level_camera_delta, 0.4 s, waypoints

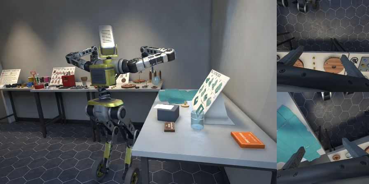R 72 175 1565, 7 99 15, -91 0 42, 110. L -482 133 1858, 0 100 0, -90 0 43, 110. Base. Camera 418, -1 23 97, 100 6 0

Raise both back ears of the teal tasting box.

R499500501500500499500 L500500501500500500500 B611500501
